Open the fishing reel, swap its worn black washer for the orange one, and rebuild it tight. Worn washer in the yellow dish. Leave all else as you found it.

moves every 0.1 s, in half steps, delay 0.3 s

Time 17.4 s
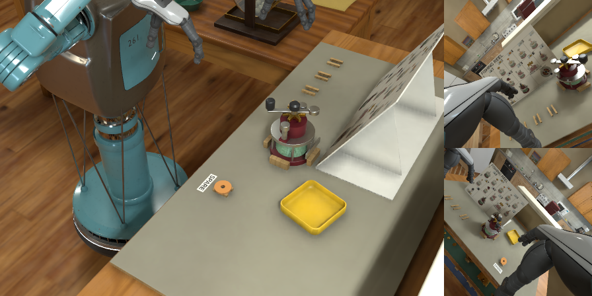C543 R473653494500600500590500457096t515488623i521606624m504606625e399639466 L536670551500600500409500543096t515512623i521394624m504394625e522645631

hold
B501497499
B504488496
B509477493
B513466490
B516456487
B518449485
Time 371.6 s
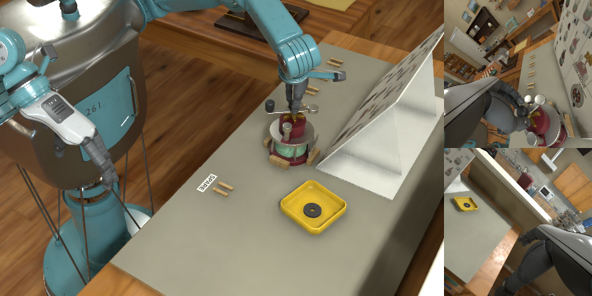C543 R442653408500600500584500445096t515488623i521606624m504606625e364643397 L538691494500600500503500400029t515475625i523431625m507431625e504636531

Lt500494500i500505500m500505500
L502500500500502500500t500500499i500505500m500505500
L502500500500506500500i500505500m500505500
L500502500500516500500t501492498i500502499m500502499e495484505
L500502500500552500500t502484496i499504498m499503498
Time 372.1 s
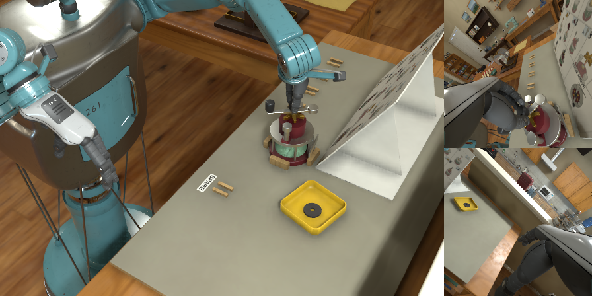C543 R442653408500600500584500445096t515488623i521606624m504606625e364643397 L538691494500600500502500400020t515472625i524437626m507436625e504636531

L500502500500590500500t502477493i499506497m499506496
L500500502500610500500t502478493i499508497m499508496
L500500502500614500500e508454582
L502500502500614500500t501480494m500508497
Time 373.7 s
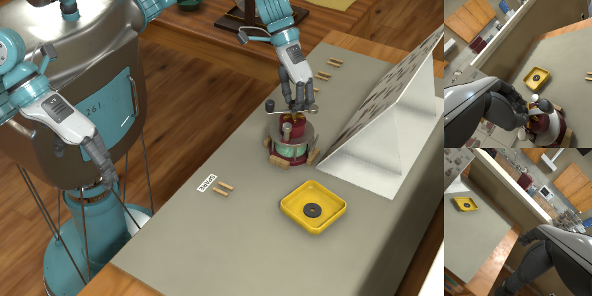C543 R441653408500600500584500445096t515488623i521606624m504606625e364644397 L538691494501600500459500591017t516469624i524437625m506437625e514639588

L502502500500600502500
L504502501500608502500
L502502500500614502500e510518392
L502502498500614500500
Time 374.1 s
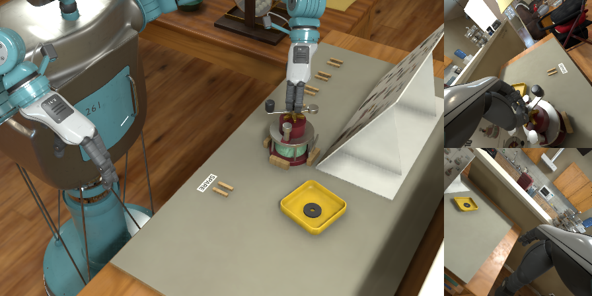C543 R441653408500600500584500445096t515488623i521606624m504606625e363643397 L538691495500600500528500596017t515468624i524437625m506436625e519651581

L502502498502610500500
L500502500502604500500e472492361
L500502500502578500500
L500500500502538500500
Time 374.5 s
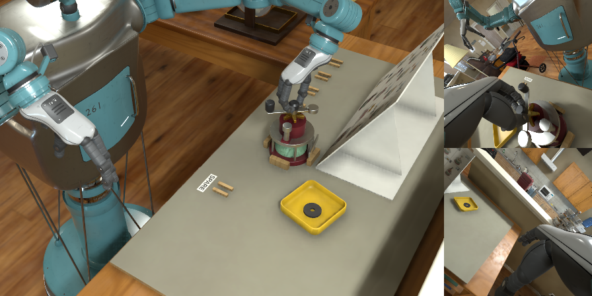C543 R442653408500600500584500445096t515488623i521606624m504606625e364643397 L538691494500600499589500545017t515468624i524437625m506436625e519654557

hold
hold
hold
L498500500t500491497i499505498m500505498
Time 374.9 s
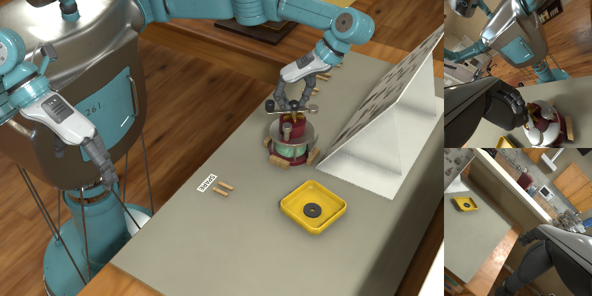C543 R442653408500600500584500445096t515488623i521606624m504606625e364643397 L538691494499600499599501512017t514468624i524437625m506436625e515653542

L498500500502490500500t500499500i500499500m500501500
L500500500500450500500t500501500m500499500e521492569
L502500500500410500500t500501500i500498500m500498500
L500500502500390500500t500501500i500498500m500497500
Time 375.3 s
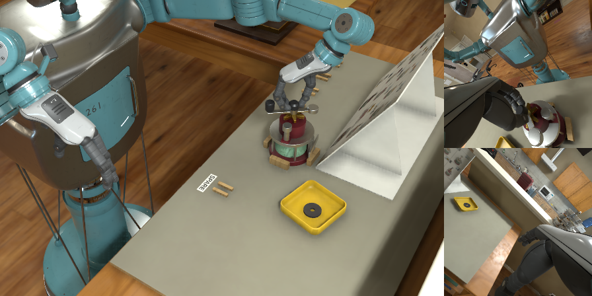C543 R442653408500600500584500445096t515488623i521606624m504606625e364643397 L538691494500600500599500515018t514470624i524437625m506436625e515653543

L500500502498384500500t501502500i500498500m500497500e510490638
L500498500498384500500t500503500i500496500m500496500
L498498502498386502500t500503500m500498500e484470605
L498498500496394501500t500503500i500499500m500500499
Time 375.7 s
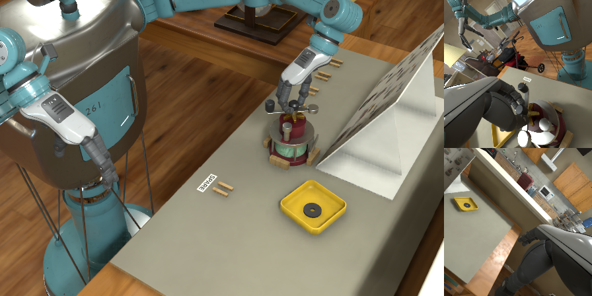C543 R442653408500600500584500445096t515488623i521606624m504606625e364644397 L538692494501600501564498577023t514471625i524434625m506433625e520651570

L498498500496402499500m500501500e475450551
L500498500498408500500t501501500
L500498500498410500500e475440509
L498500500498410500500
